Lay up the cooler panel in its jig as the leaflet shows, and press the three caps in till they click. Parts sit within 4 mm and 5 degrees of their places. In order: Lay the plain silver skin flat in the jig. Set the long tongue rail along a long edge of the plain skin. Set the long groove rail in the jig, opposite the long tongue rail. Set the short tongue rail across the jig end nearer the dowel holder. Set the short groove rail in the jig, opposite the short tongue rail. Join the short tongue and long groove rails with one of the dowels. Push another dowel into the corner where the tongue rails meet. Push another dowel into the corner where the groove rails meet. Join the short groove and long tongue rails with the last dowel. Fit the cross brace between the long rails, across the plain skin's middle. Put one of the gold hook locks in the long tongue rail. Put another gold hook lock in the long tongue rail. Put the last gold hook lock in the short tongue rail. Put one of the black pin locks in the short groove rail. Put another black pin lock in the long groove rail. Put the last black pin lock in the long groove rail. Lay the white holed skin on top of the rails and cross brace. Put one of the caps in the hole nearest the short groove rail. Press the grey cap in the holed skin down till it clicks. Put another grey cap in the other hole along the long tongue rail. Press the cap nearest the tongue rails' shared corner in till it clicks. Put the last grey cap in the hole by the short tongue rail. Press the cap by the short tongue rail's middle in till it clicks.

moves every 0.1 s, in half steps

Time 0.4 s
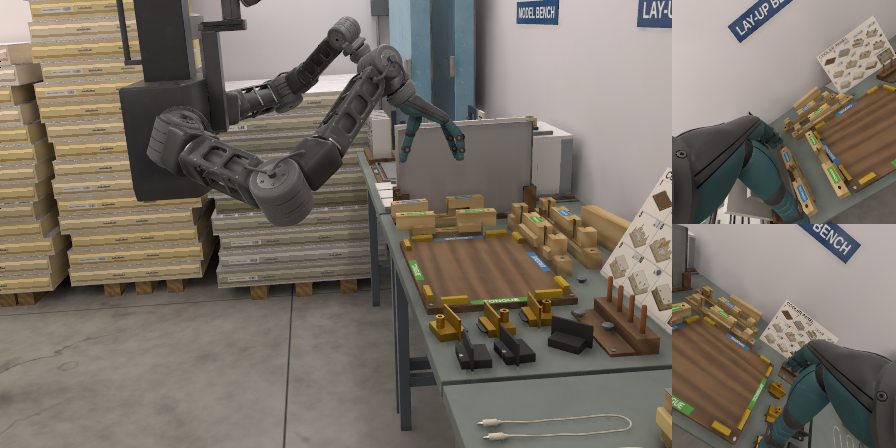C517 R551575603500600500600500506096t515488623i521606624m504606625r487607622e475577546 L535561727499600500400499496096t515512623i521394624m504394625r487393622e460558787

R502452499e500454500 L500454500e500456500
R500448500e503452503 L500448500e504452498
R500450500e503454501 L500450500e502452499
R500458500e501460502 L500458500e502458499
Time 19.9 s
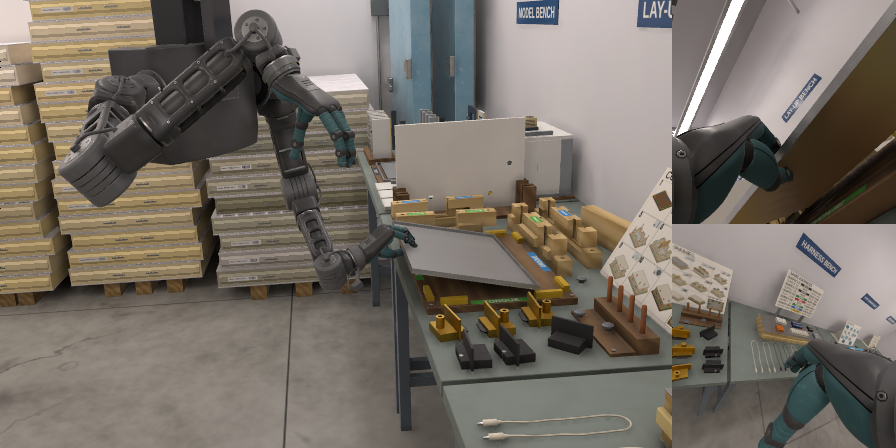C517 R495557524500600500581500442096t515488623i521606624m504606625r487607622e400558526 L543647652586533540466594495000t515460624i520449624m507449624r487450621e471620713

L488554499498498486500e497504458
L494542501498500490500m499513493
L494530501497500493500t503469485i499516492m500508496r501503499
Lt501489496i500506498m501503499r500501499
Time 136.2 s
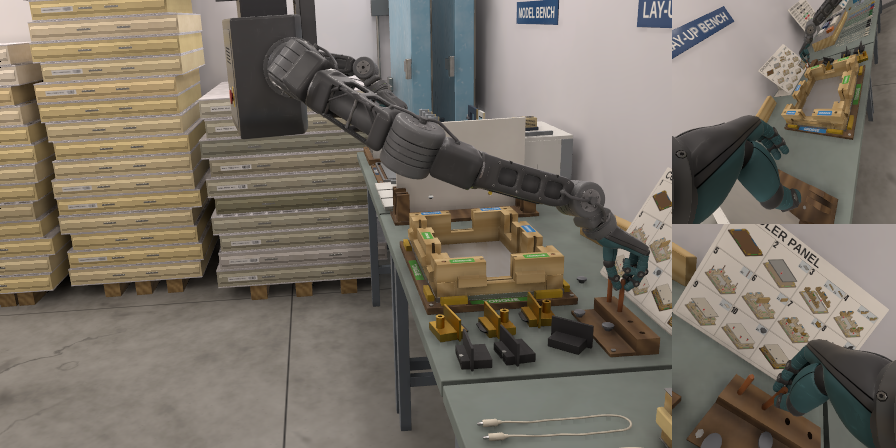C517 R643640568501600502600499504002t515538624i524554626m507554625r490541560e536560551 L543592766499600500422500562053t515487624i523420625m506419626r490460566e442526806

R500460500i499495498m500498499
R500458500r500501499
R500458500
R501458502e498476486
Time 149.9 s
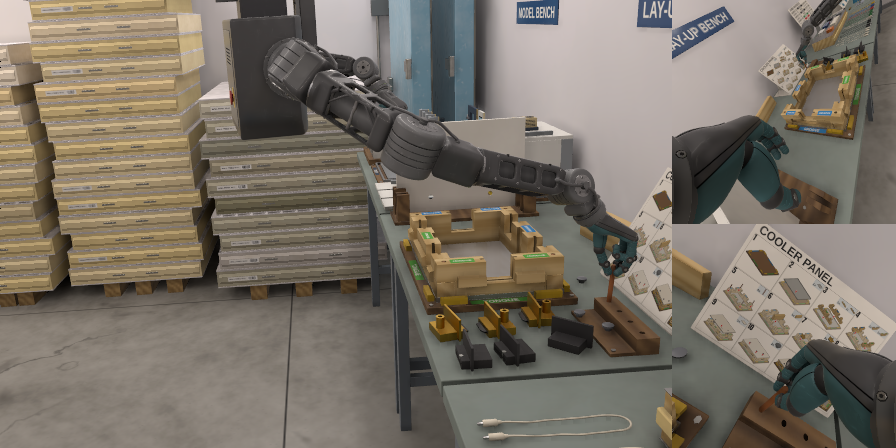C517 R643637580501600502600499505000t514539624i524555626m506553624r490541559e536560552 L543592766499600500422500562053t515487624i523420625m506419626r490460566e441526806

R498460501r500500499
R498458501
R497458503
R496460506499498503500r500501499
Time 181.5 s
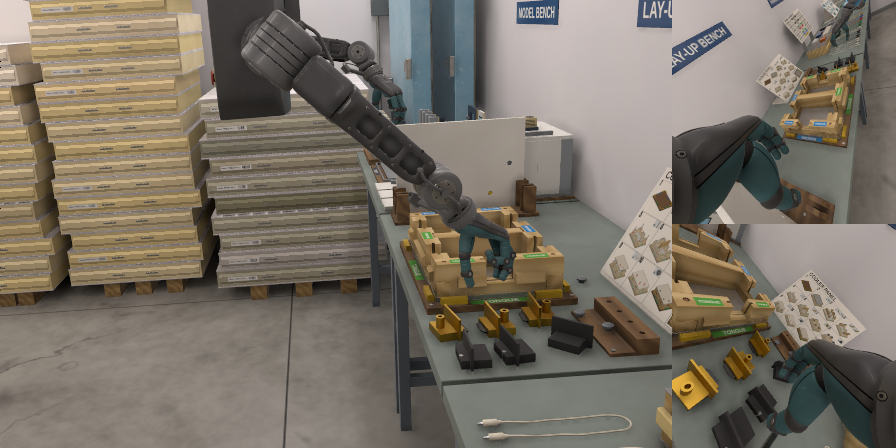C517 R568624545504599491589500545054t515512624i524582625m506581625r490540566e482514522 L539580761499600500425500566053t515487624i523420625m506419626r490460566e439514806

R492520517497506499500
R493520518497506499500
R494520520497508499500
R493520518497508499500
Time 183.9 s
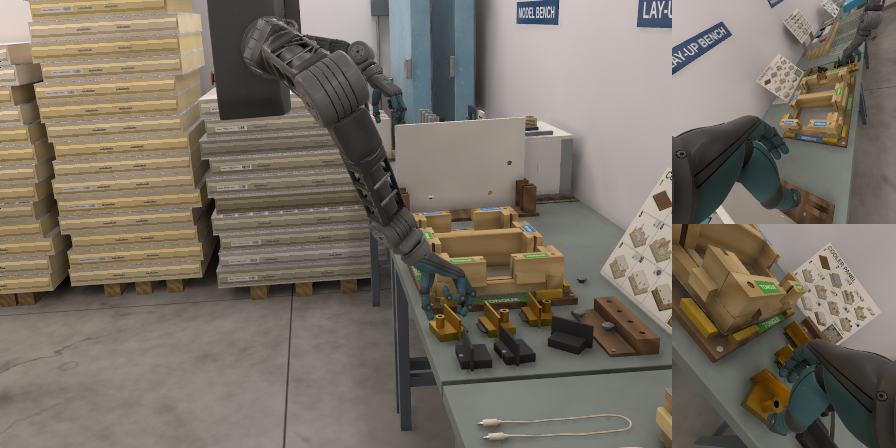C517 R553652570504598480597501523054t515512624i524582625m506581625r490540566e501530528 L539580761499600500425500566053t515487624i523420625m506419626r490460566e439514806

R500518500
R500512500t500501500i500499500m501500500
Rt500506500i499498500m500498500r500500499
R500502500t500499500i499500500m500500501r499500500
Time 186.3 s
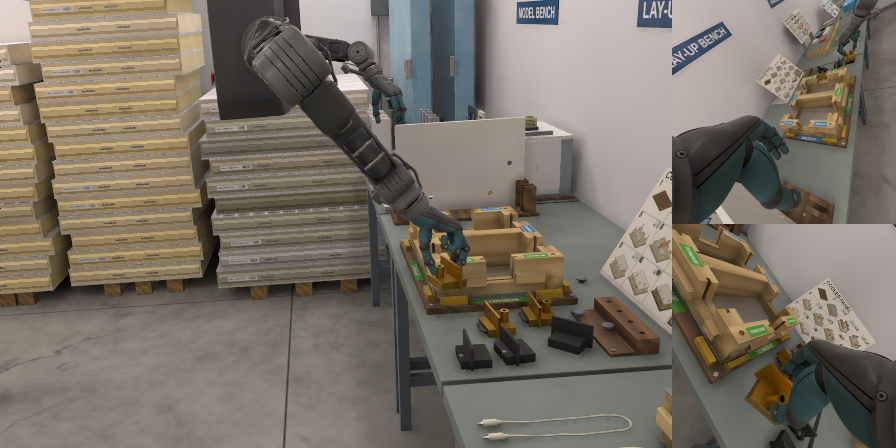C517 R553627577508598481591501542033t515523624i524572625m506571625r490543555e486520523 L539580761499600500425500566053t515487624i523420625m506419626r490460566e439514806

R502458569502446499500
R503472575503440501500
R502486580500438500500
R502494580500438500500
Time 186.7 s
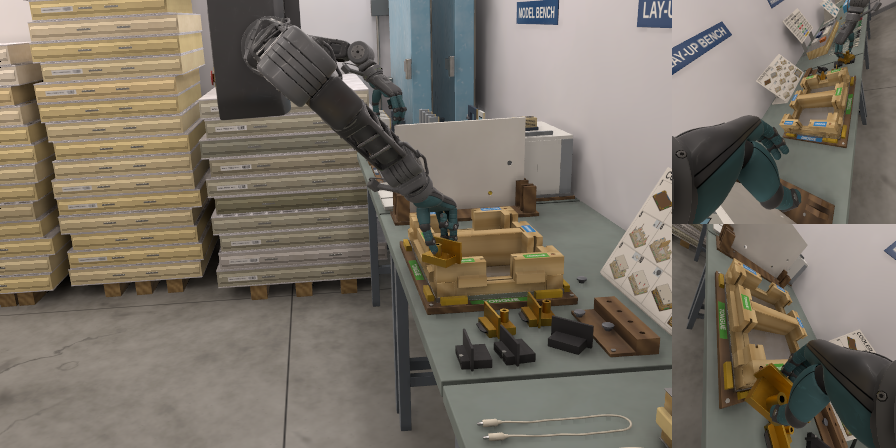C517 R554622594515598486563501577033t515523624i524571626m506571625r490543555e488520523 L539580761499600500425500566053t515487624i523420625m506419626r490460566e439514806

R503498575502438499500
R505498570502440499500
R505498572500442500500
R504498575500442500500e566516526
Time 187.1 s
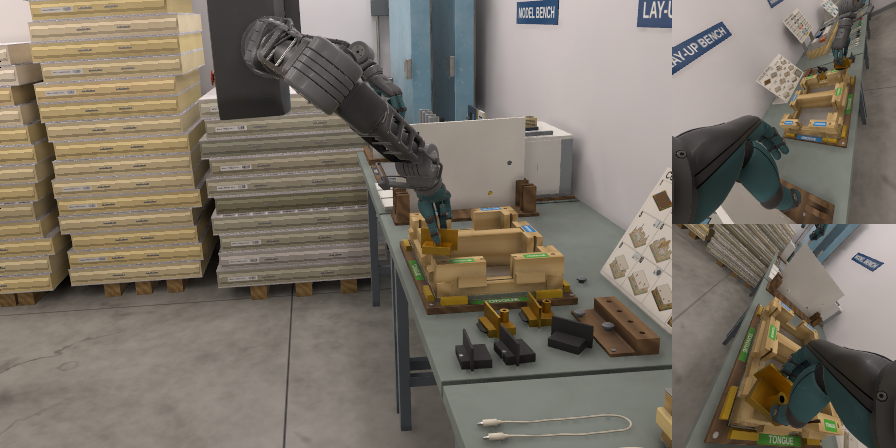C517 R555622610519598495524501597033t515523624i524571626m506571625r490543555e498524526 L539580761499600500425500566053t515487624i523420625m506419626r490460566e439514806

R503498575500440500500e573510531
R503498575500438500500
R502500580500436500500
R504498579500436500500
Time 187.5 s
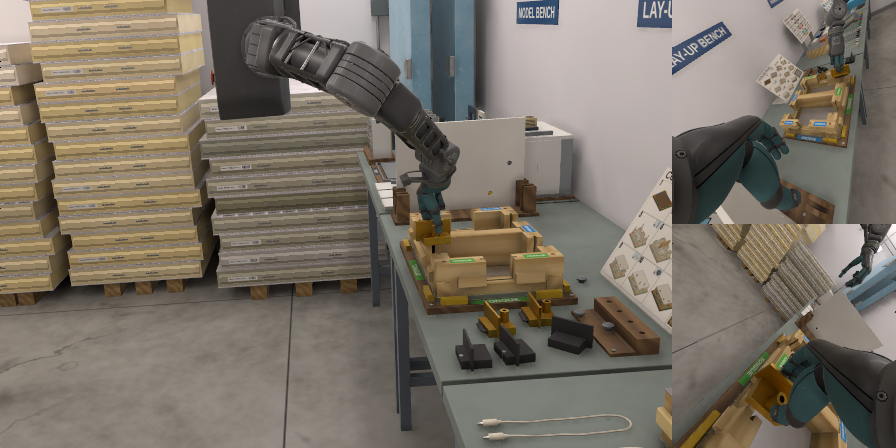C517 R555622627519598504477500597033t515523624i524571626m506571625r490543555e514527535 L539580761499600500425500566053t515487624i523420625m506419626r490460566e439514806

R504498579501436502500
R504498579501438502500
R504498579502438499500
R504498579502438499500e569518583
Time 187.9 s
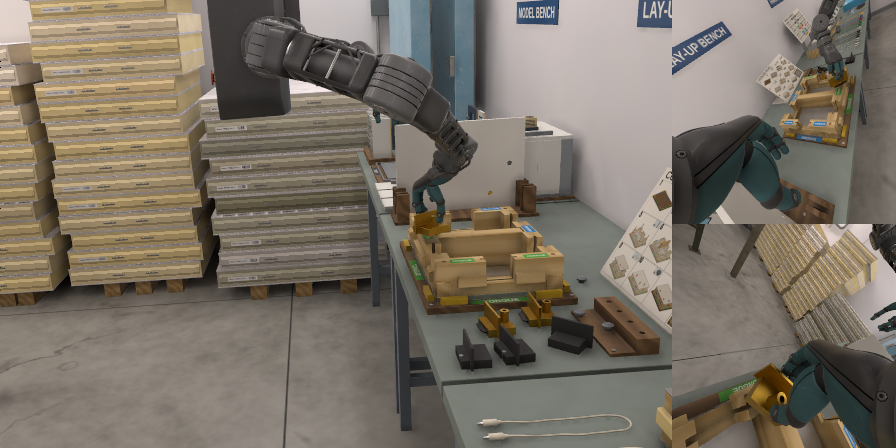C517 R556622643516598513439499580033t515523624i524571626m506571625r490543555e530533549 L539580761499600500425500566053t515487624i523420625m506419626r490460566e439514806

R504498579500438500500t503519495
R507496580500438500500
R507498580500438500500
R506498578500438500500
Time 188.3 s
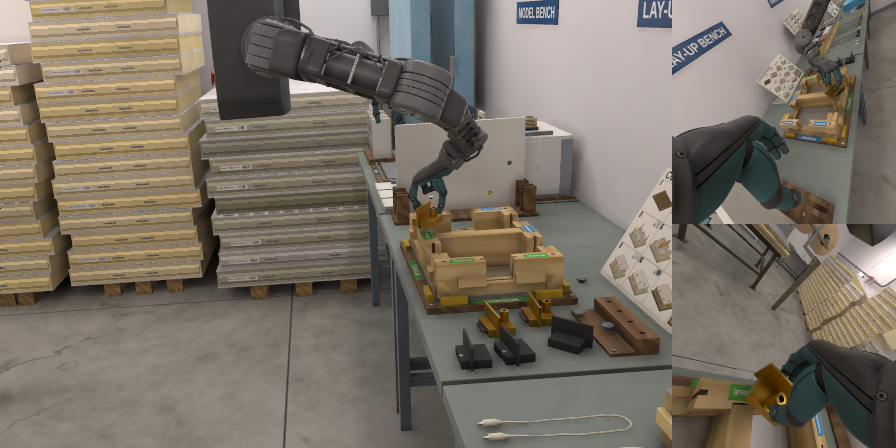C517 R557622662506598520407498538033t517523624i524571626m506571625r490543555e543538570 L539580761499600500425500566053t515487624i523420625m506419626r490460566e439514806

R507498580499438498500e539510623
R504498579499438498500e530504629
R503504562500452500500
R502514534500474500500
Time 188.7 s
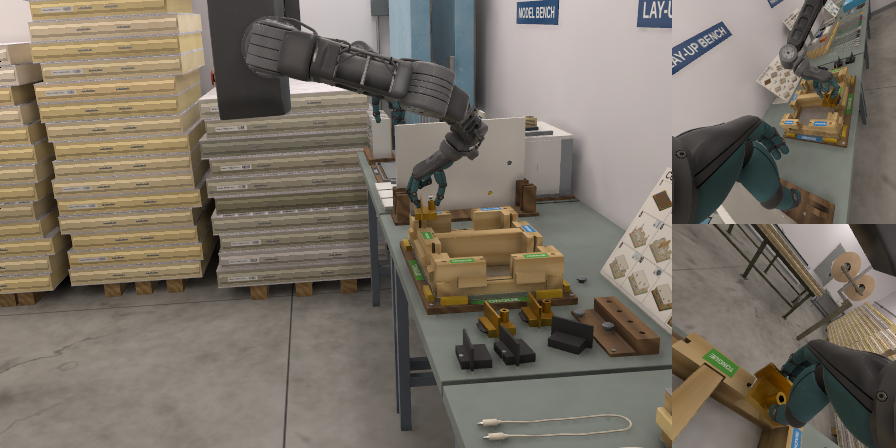C517 R557622677498598521400498499033t517523624i524571626m506571625r490543555e549540596 L539580762499600500425500566053t515487624i523420625m506419626r490460566e439514806

R500516511499490498500t500519495
R502512504499496498500
R502506504499498498500
R501502502500498500500
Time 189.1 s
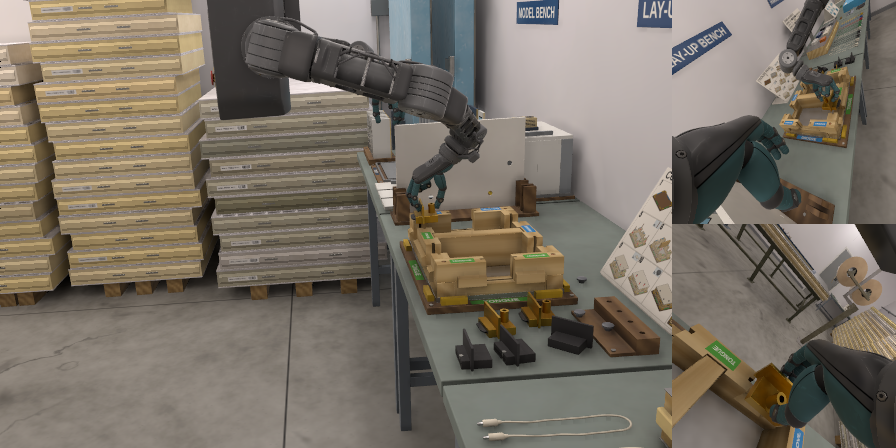C517 R557625678498598521400499495033t516523624i524571626m506571625r490543555e549542600 L539580761499600500425500566053t515487624i523420625m506419626r490460566e439514806

hold
R500500500
hold
R500500500
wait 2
R503508503501494502500
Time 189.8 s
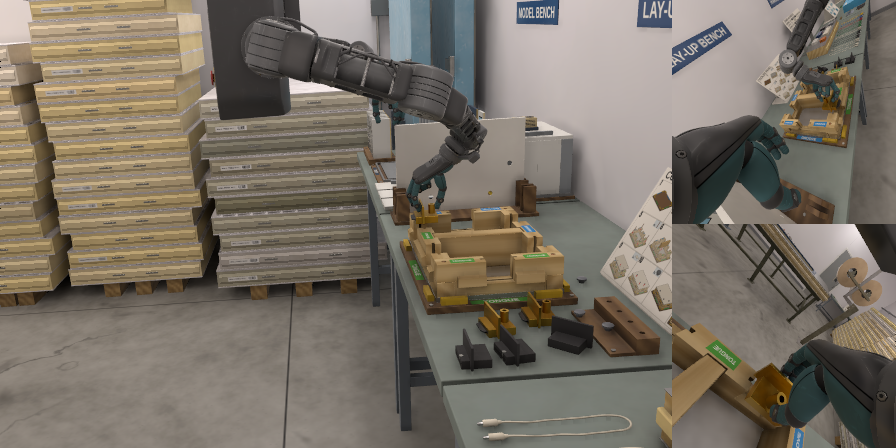C517 R557625678498598521400499495033t516523624i524571626m506571625r490543555e549542600 L539580761499600500425500566053t515487624i523420625m506419626r490460566e439514806

R504514505499490503500
R502514504499492503500
R500512500
R501512497
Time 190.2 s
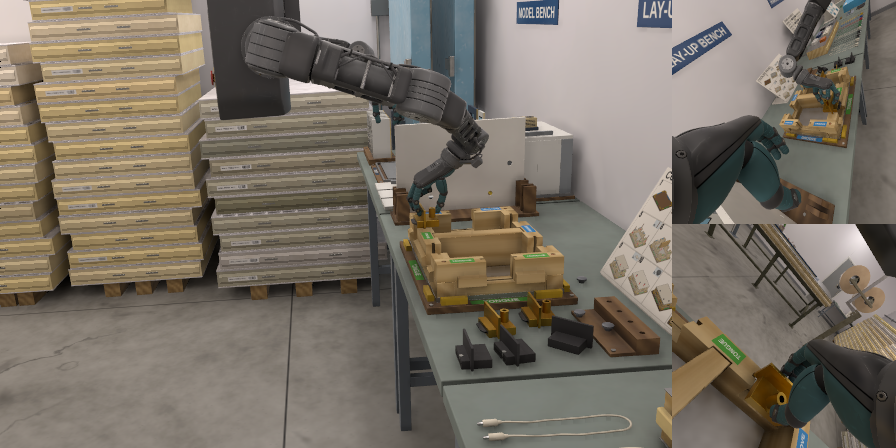C517 R558628679495598521401497490033t516523624i524571626m506571625r490543555e548544604 L539580761499600500425500566053t515487624i523420625m506419626r490460566e439514806

R500510500
R500506500
R500504500
hold
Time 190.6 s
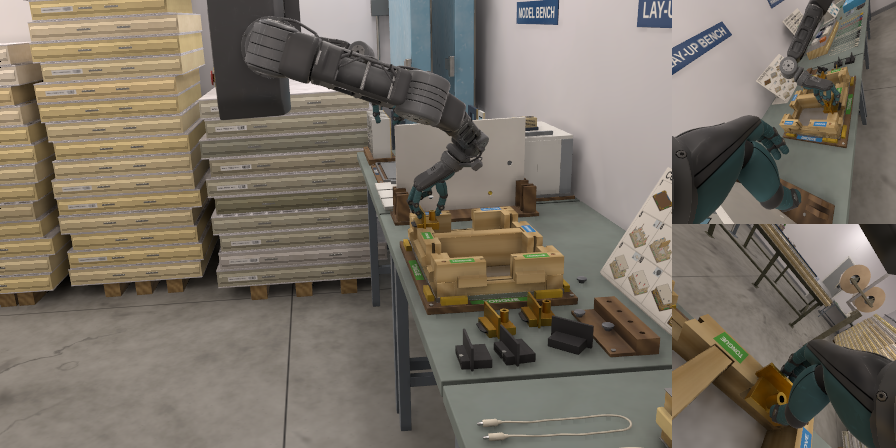C517 R558630679495598521401497490033t516523624i524571626m506571625r490543555e548545605 L539580761499600500425500566053t515487624i523420625m506419626r490460566e439514806

hold
hold
R500510500
R500522500
R500536500e494514516
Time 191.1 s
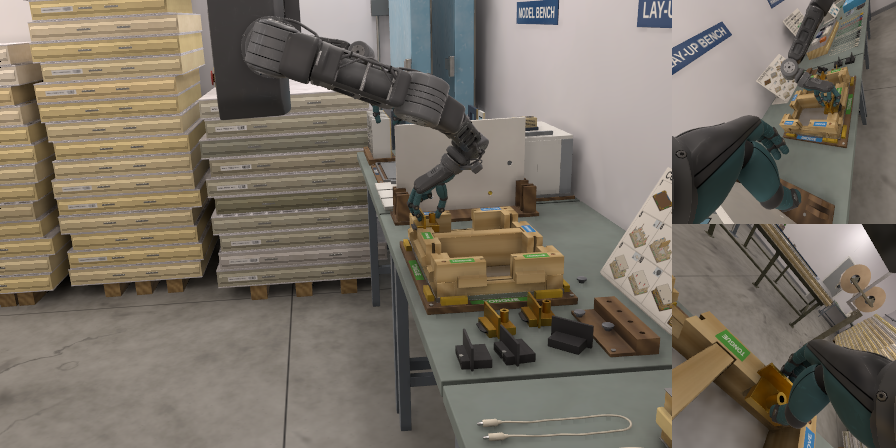C517 R557632679495598521401497490033t516523624i524571626m506571625r490543555e547546606 L539580761499600500425500566053t515487624i523420625m506419626r490460566e439514806

R502542499e491518519
R500536500e491518515
R500524500e493512510
R502514499e496506506
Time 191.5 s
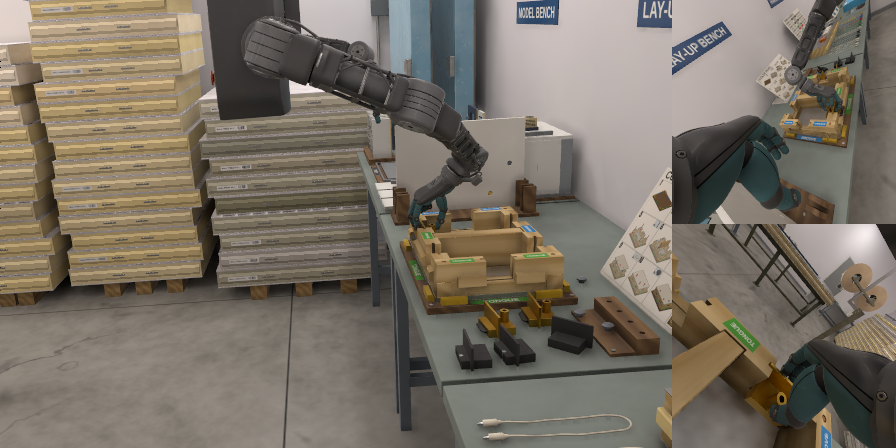C517 R557640679495598521401497490033t516523624i524571626m506571625r490543555e545550609 L539580761499600500425500566053t515487624i523420625m506419626r490460566e439514806

R502506499
R500504500
Rt501514497i499492498m500493498
Rt500505499i500497499m500498499
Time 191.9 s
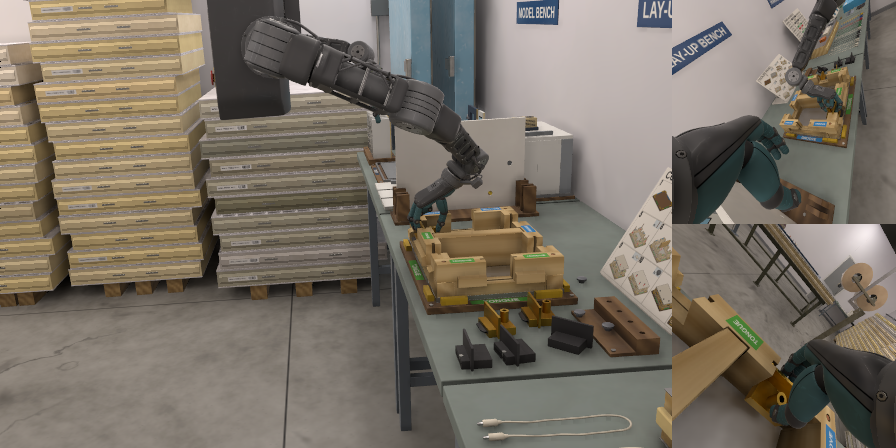C517 R558641679495598521401497490033t516523624i524571626m506571625r490543555e545551610 L539580761499600500425500566053t515487624i523420625m506419626r490460566e439514806

R500500500t500499500i500501500m500501500
Rt500497500i500503500m500503500
Rt500495500i500505500m500505500
Rt500493500i500507500m500508500r500498504
Ri500505500m500505500r500499505
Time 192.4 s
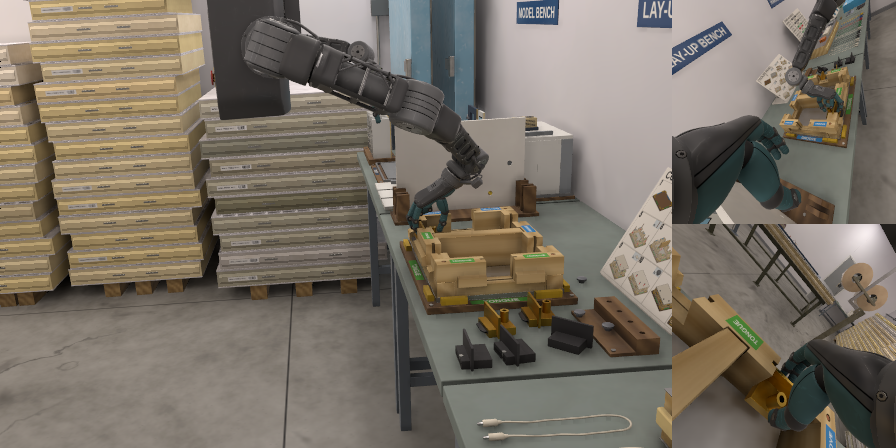C517 R558641679495598521401497490047t516516624i524578626m507578625r490542557e545551610 L539580761499600500425500566053t515487624i523420625m506419626r490460566e439514806

Rt500497500i500502500r500500506
Rr500499506
hold
Rr500498504
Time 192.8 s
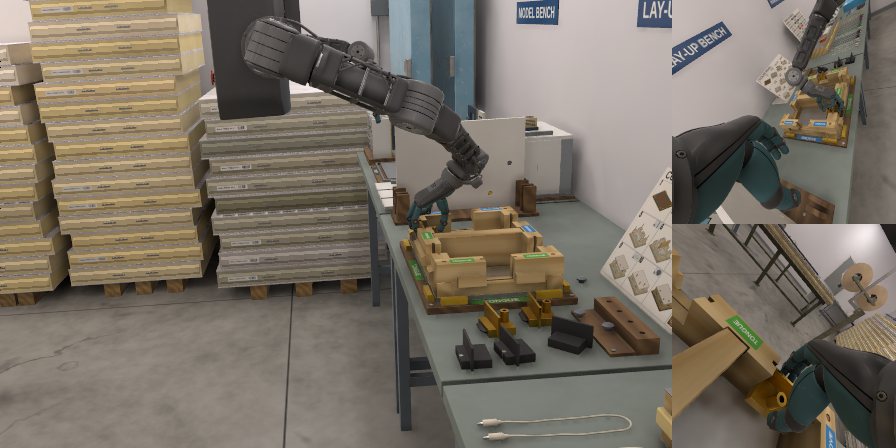C517 R558641679495598521401497490050t516514624i524579626m507579625r490541564e545551610 L539580761499600500425500566053t515487624i523420625m506419626r490460566e439514806

hold
Rr500500501
R500496500
R500480500
R502462495501504502500t499497500i500503500m500503500
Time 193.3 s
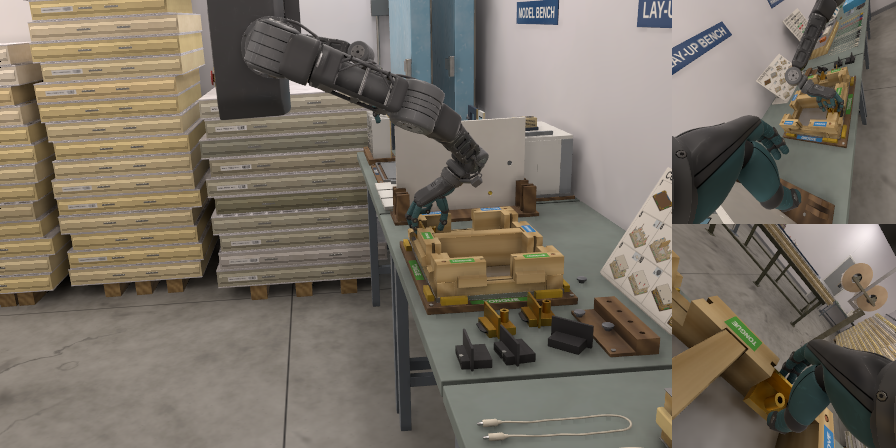C517 R557640679495598521401497490050t516514624i524579626m507579625r490540566e545550609 L539580761499600500425500566053t515487624i523420625m506419626r490460566e439514806

R506446478499518503500
R509442457496536502500e513464411
R513460435496554502500t500499500e503468387
R515484419497566503500e487480377
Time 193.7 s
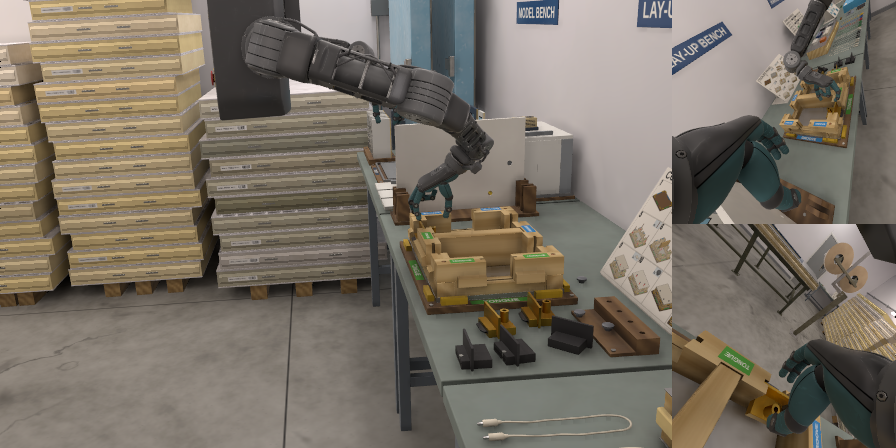C517 R560629670500598519401497515055t515512624i524582626m507582625r490540566e548543591 L539580761499600500425500566053t515487624i523420625m506419626r490460566e439514806

R514498413498570505500e472488377
R517500414495572504500e463488385
R519500415495572504500e458484394
R519502413497572503500e451482399
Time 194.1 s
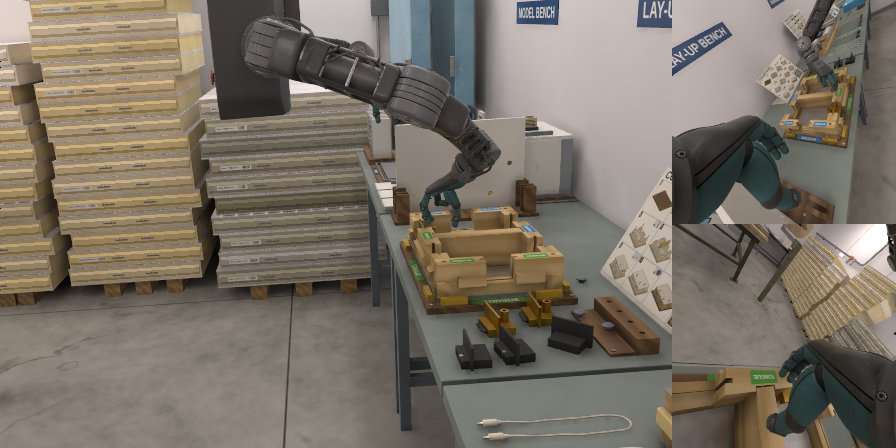C517 R564628652506599514423496564055t515512624i524582626m507582625r490540566e540540566 L539580761499600500425500566053t515487624i523420625m506419626r490460566e439514806

R519500413497572503500e449478409
R517500414498570505500e443476416
R519500415498570505500e444476427
R519502413498570505500e442474434
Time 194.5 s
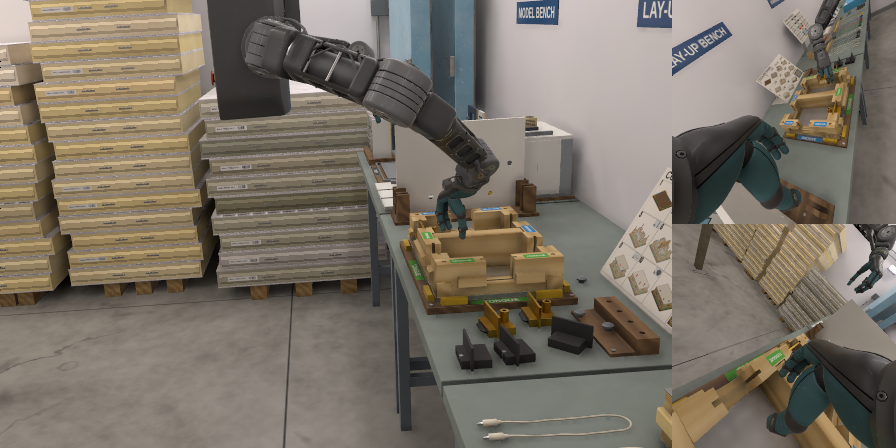C517 R568629632508599507468496595055t515512624i524582626m507582625r490540566e528535548 L539580761499600500425500566053t515487624i523420625m506419626r490460566e439514806

R519500415499572503500e444474442
R519500415499572503500e444472448
R519500413500570504500e450470456
R519498415500570504500e453474464
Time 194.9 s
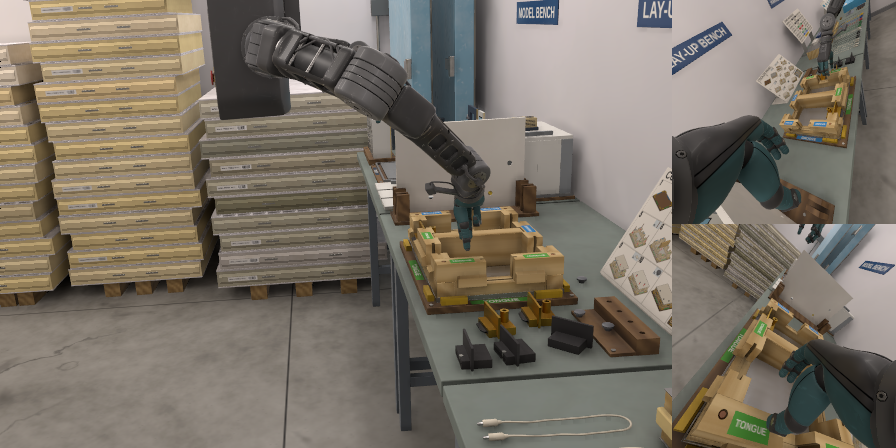C517 R572629613507600502521497598055t515512624i524582626m507582625r490540566e517529536 L539580761499600500425500566053t515487624i523420625m506419626r490460566e439514806

R519498424502564504500e456480469
R516500432502558505500e458490475
R515500434502556505500e460496478
R514500433502558504500e456504480
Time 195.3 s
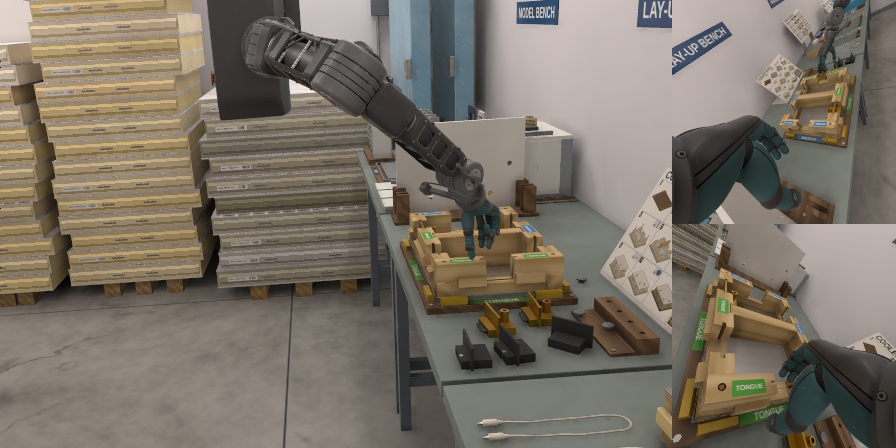C517 R576628598504600500562498578055t515512624i524582626m507582625r490540566e507526530 L539580761499600500425500566053t515487624i523420625m506419626r490460566e439514806

R515500430502558504500e457506482
R517504425502562504500e463506486
R520506421502566504500e471502489
R518522427502562504500e485508496
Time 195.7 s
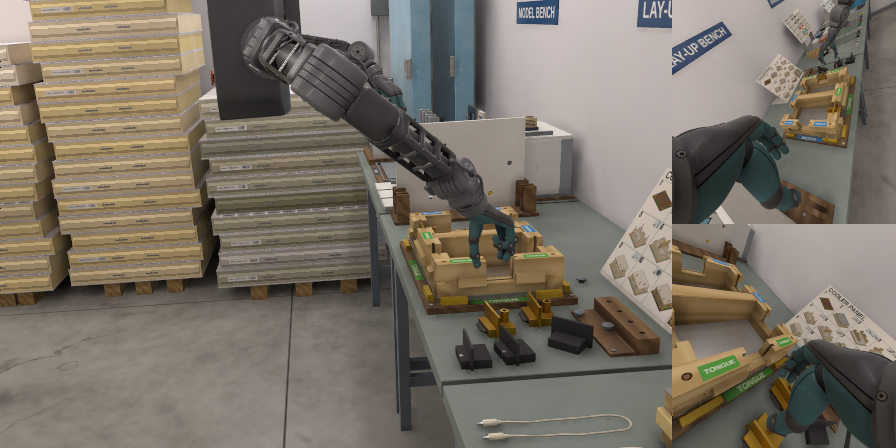C517 R579629581500600500591500542055t515512624i524582626m507582625r490540566e500527527 L539580761499600500425500566053t515487624i523420625m506419626r490460566e439514806

R516540436501552502500
R510556458501536502500
R506562480500520500500
R503554492
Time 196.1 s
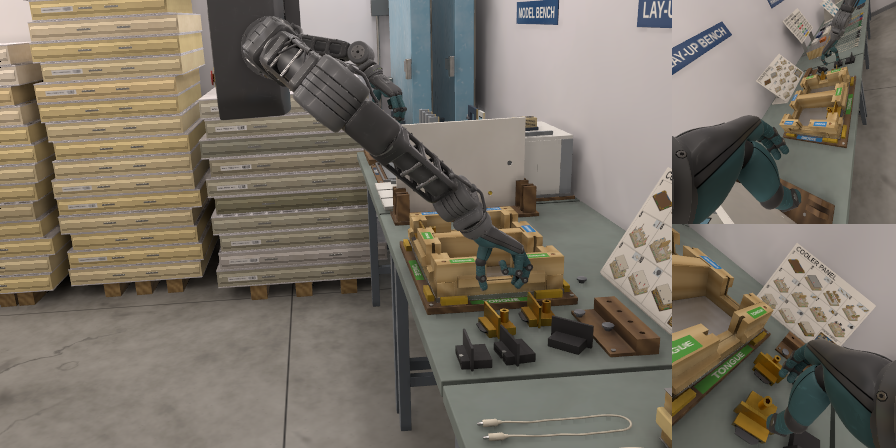C517 R582640572499600500599501515055t515512624i524582626m507582625r490540566e501533529 L539580761499600500425500566053t515487624i523420625m506419626r490460566e439514806

R499542498
R500526500500500500500
R500514500
R501508502
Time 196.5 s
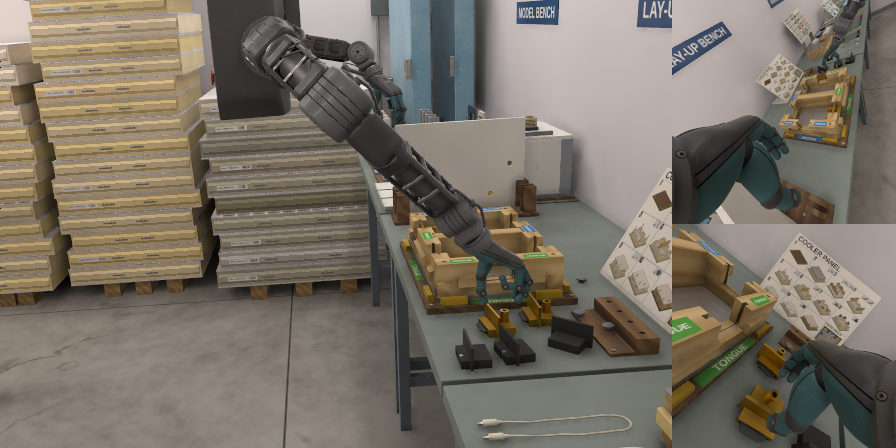C517 R582646571499600501599501514055t515512624i524582626m507582625r490540566e503537531 L539580761499600500425500566053t515487624i523420625m506419626r490460566e439514806

hold
R500502500
hold
hold
hold
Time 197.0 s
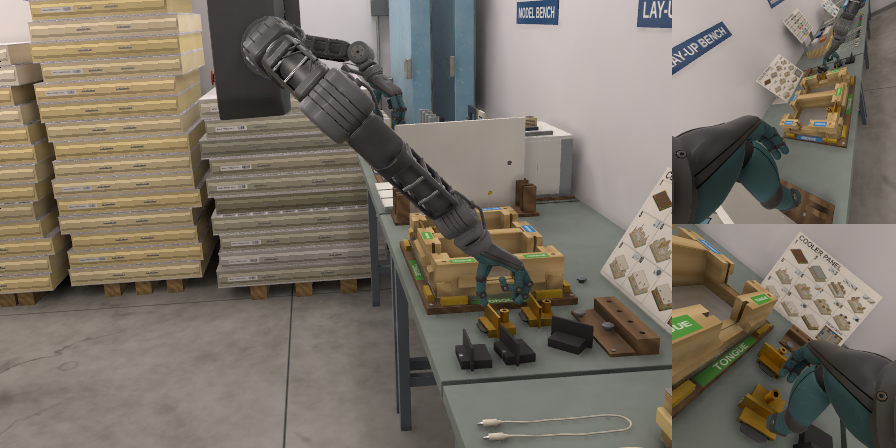C517 R582647571499600501599501514055t515512624i524582626m507582625r490540566e503537531 L539580761499600500425500566053t515487624i523420625m506419626r490460566e439514806

R502516499
R501532497
R500534500
R500526500499500498500t500505500i500495500m500495500
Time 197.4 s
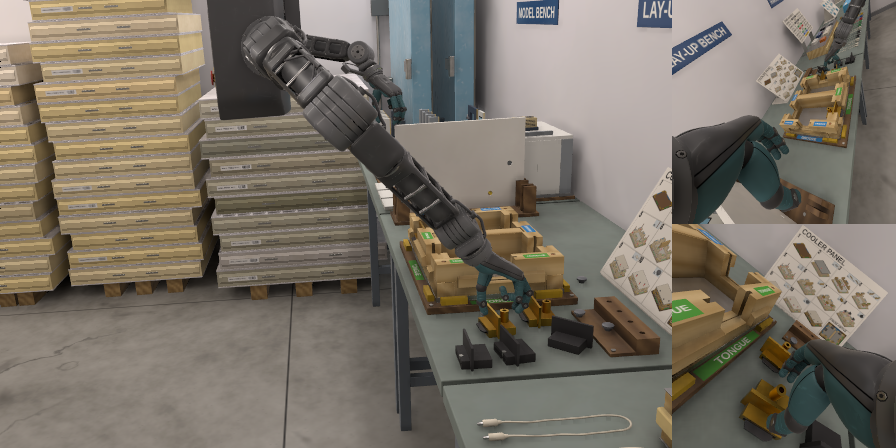C517 R582652571499600501599501514055t515512624i524582626m507582625r490540566e504541532 L539580761499600500425500566053t515487624i523420625m506419626r490460566e439514806

R500518500
R500510500t500505500i500495500
R502504499t500505500m500498500
R500502500t500501500
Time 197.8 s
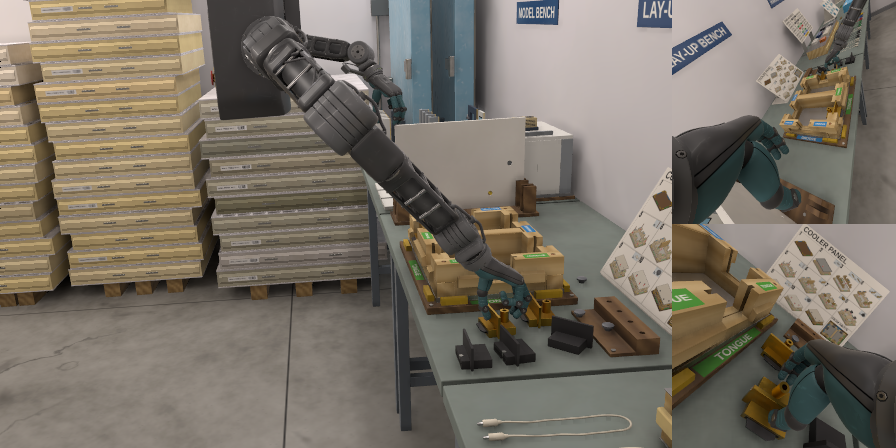C517 R582655571500600500599500514044t515518624i524576626m507577625r490540566e504543533 L539580761499600500425500566053t515487624i523420625m506419626r490460566e439514806

hold
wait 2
Rt500504500i500494500m500495500
hold
Rt500504500i500494500m500495500
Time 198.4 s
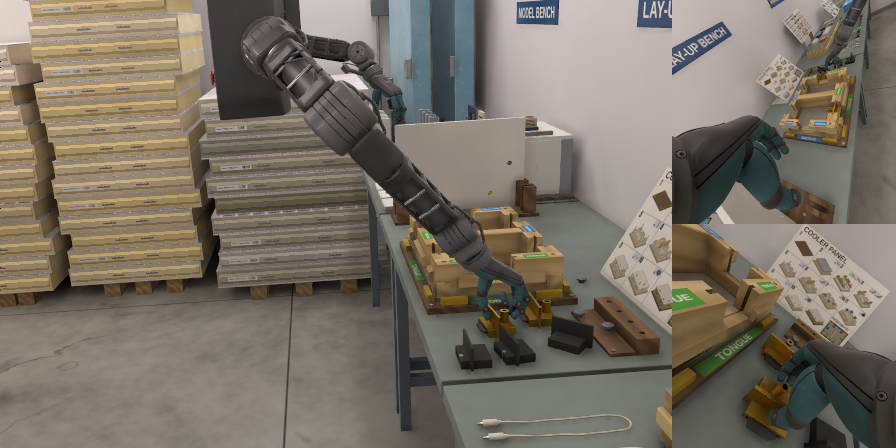C517 R582655571500600500599500514038t515519624i524572626m506573625r490540566e504543533 L539580761499600500425500566053t515487624i523420625m506419626r490460566e439514806

Rt500499500i500494500m500495500
Ri500494500m500495500
Ri500498500m500495500
Rm500495500
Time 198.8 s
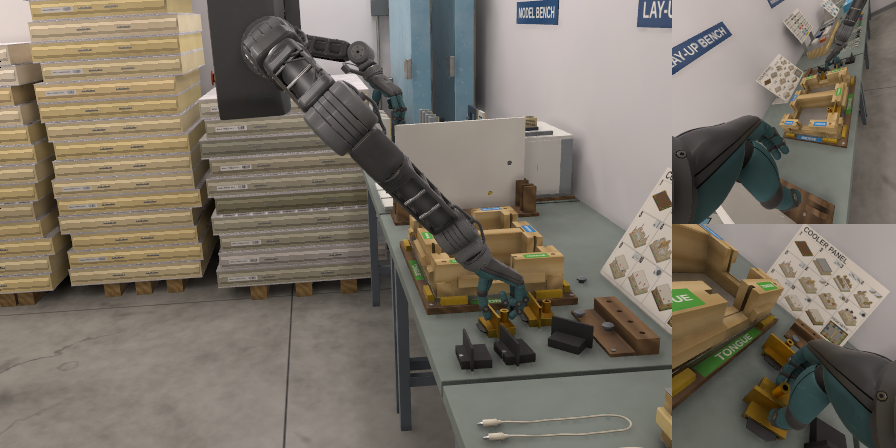C517 R582655571500600500599500514034t515518624i524567626m506567626r490540566e504543533 L539580761499600500425500566053t515487624i523420625m506419626r490460566e439514806

Rt500502500i499497499m500499500
Rt501510499i499493499m500497499r500500499
Rt501514498i499492498m500496498r500500497
Rt501515497i499492498m500495497
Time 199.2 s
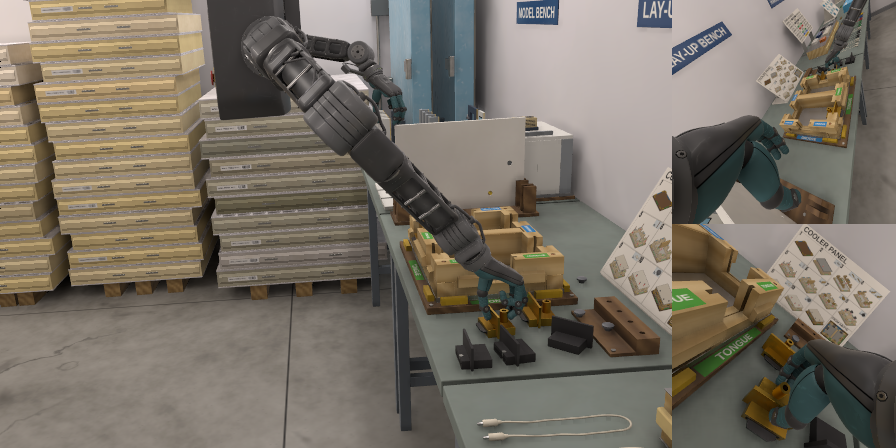C517 R582655571500600500599500514031t515520624i524565626m506565625r490540564e504543533 L539580761499600500425500566053t515487624i523420625m506419626r490460566e439514806

Rt501515497m500494498r500500497
Rr500500497
hold
Rr500500497
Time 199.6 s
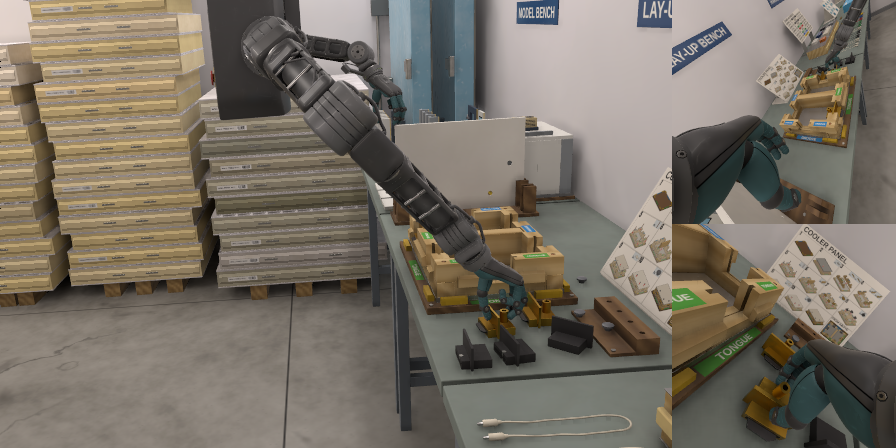C517 R582655571500600500599500514030t515520624i524565626m506565625r490540561e504543533 L539580761499600500425500566053t515487624i523420625m506419626r490460566e439514806

R502494499
R500482500r500501497
R500468500
R502456499
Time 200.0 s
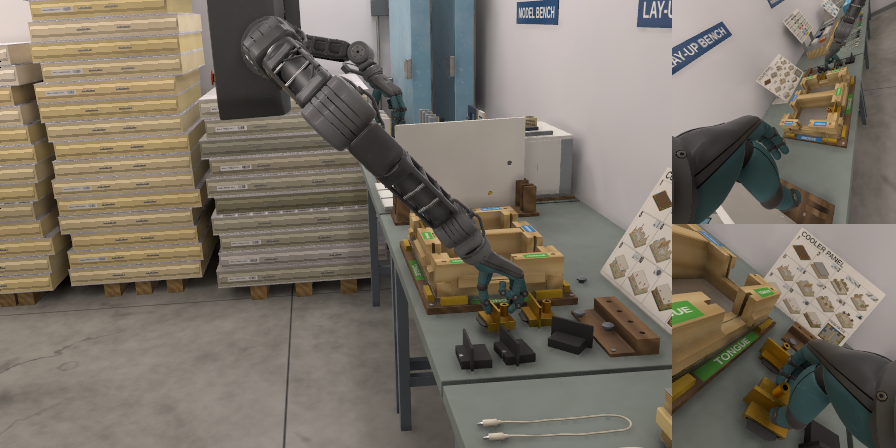C517 R582651571500600500599500514030t515520624i524565626m506565625r490541557e503540532 L539580761499600500425500566053t515487624i523420625m506419626r490460566e439514806

R500444500t501515497i499492498r500501499
R499432503t501517496i498491497m499493497r500501499
R497426508t502519496i498490497m499492497r500501499
R495426518t502520495i498489496m500491496r500501499
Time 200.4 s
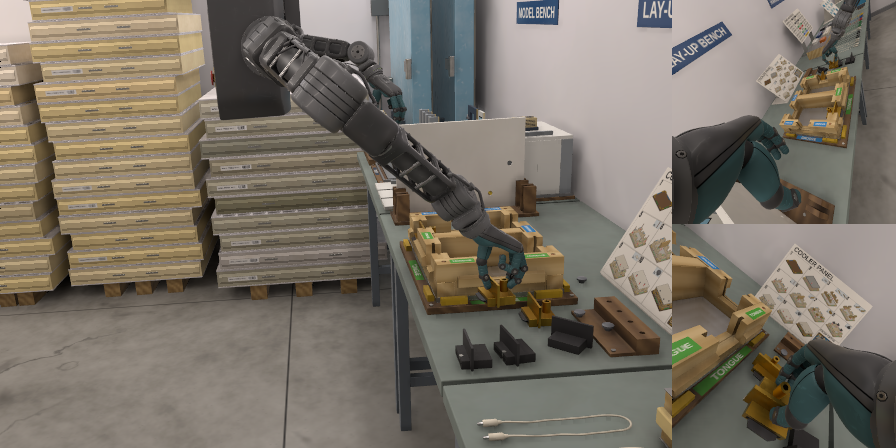C517 R582636572500600500599500514029t515521624i524565626m506565625r490542556e500532528 L539580761499600500425500566053t515487624i523420625m506419626r490460566e439514806

R489430535501502502500i498489497
R481436556501504502500
R472450576500504500500
R466468591500504500500
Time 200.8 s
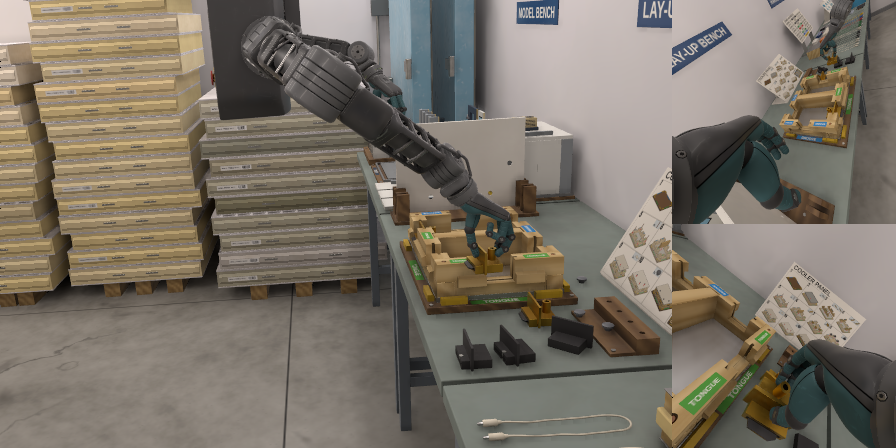C517 R577623586500600500599500512029t515521624i524565626m506565625r490543556e498528527 L539580761499600500425500566053t515487624i523420625m506419626r490460566e439514806

R464484601501504502500e528520514
R465492603500504500500
R465494603500504500500
R460498603501504502500
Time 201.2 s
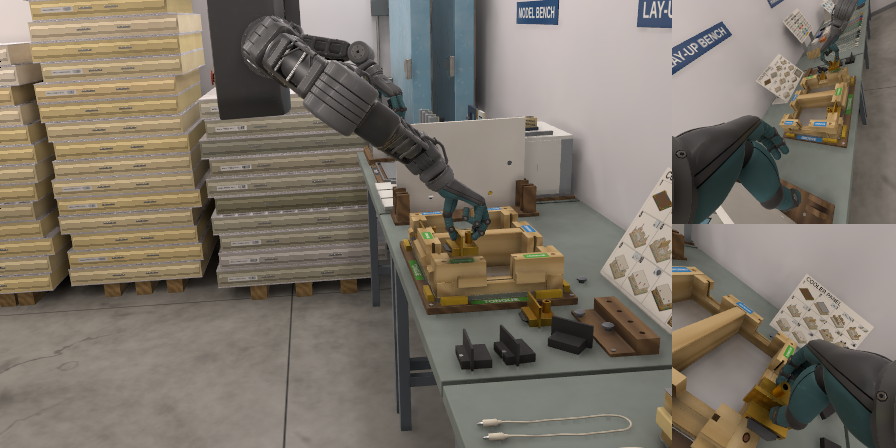C517 R569622608499600500600501508029t515521624i524565626m506565625r490543556e504534531 L539580761499600500425500566053t515487624i523420625m506419626r490460566e439514806

R464498601500504500500
R467498598500504500500
R474502579500504500500e540544541
R483512545
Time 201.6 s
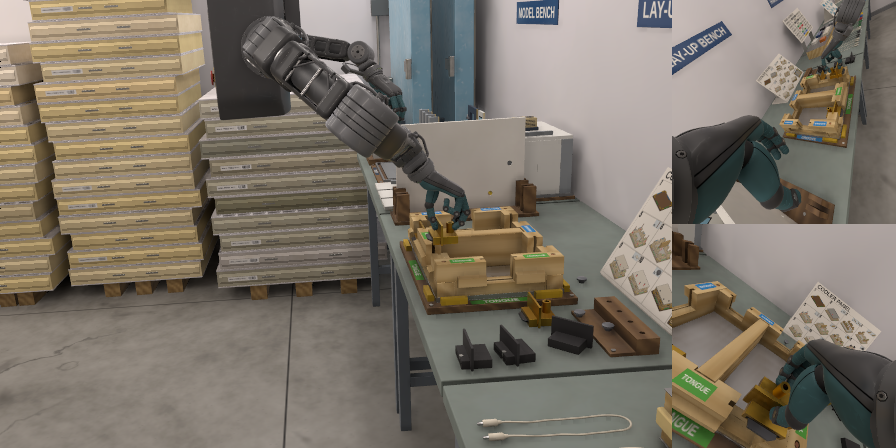C517 R562622625499600501600501506029t515521624i524565626m506565625r490543556e513545540 L539580761499600500425500566053t515487624i523420625m506419626r490460566e439514806

R493516518
R496514506
R500506504
R501502502
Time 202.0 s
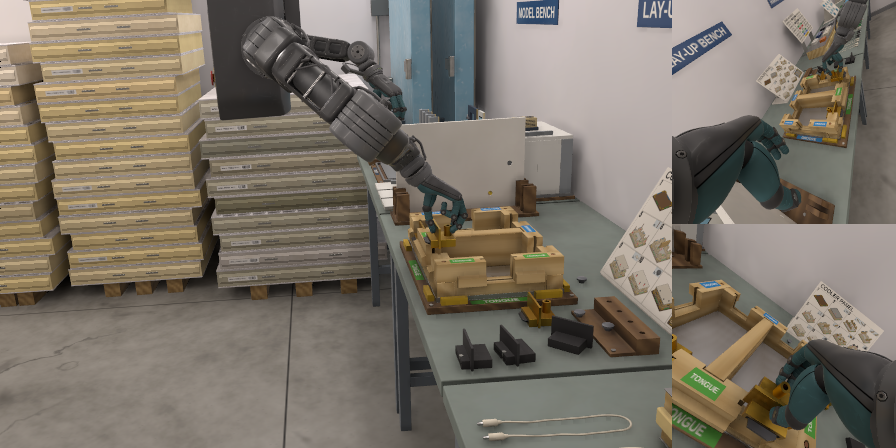C517 R561625628499600500600500505029t515521624i524565626m506565625r490543556e515548542 L539580761499600500425500566053t515487624i523420625m506419626r490460566e439514806

hold
R500500500
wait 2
R498508501
R496516502502500499500
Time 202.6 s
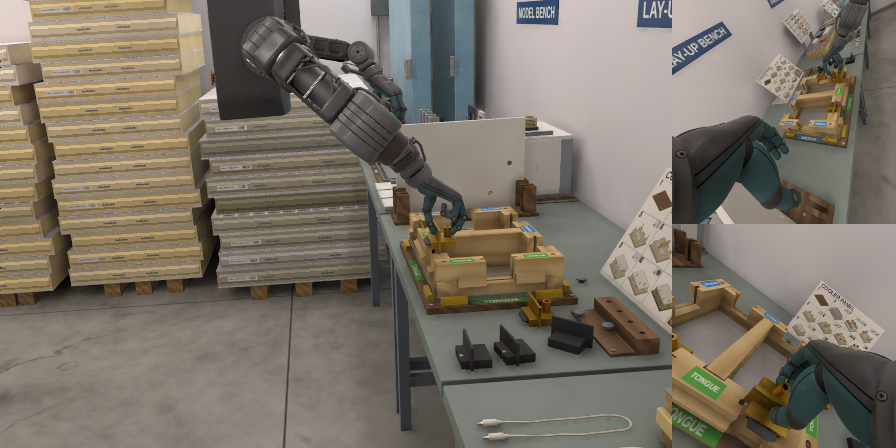C517 R561626628500600500600500505029t515521624i524565626m506565625r490543556e515549542 L539580761499600500425500566053t515487624i523420625m506419626r490460566e439514806

R496516502
R498514501
R500510500
R500510500
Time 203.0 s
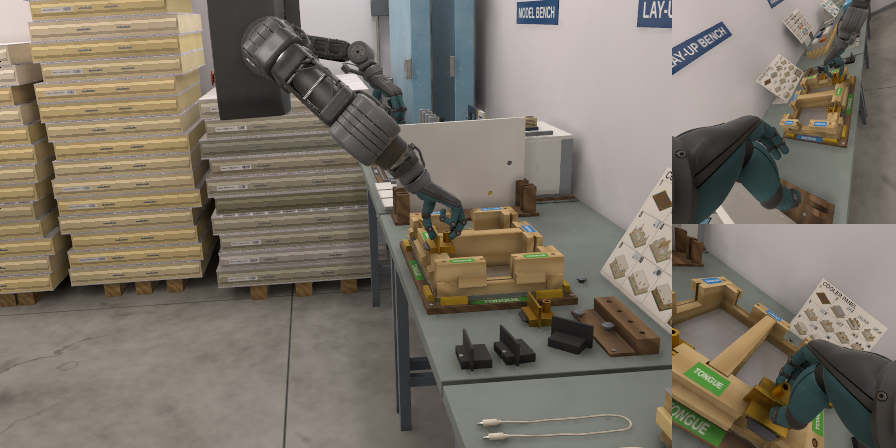C517 R561629629500600501600500505029t515521624i524565626m506565625r490543556e514550543 L539580761499600500425500566053t515487624i523420625m506419626r490460566e439514806

hold
R500504500
hold
hold
hold
